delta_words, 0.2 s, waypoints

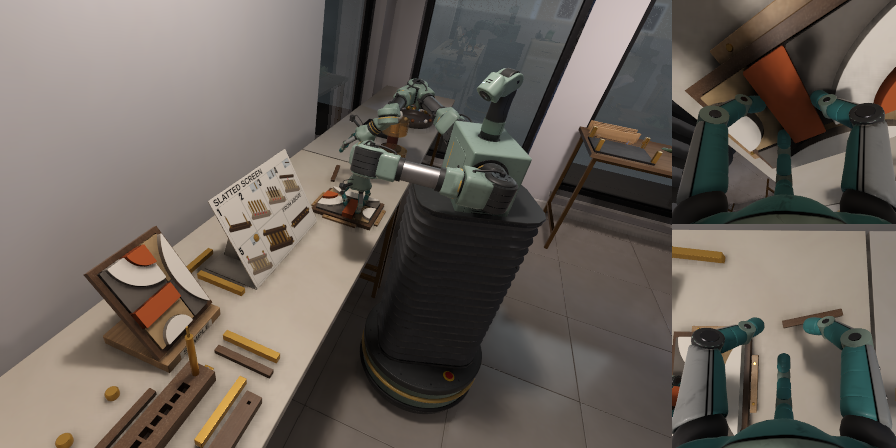R 118 658 1502, -59 77 23, 68 32 66, 52, tips 0 -34 147, 29 17 146, -30 17 147. L 163 788 1262, -2 100 1, -93 -2 37, 55, tips 0 42 147, 26 -17 146, -29 -17 146. Base. Camera 827, 6 57 82, 99 -11 0

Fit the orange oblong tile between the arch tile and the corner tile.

R right 0 tipaway 0 close 1t500500500i499500500m500500500 L up 13 away 1 tipaway 0 open 7t500504500i504499500m496498500 B500500500
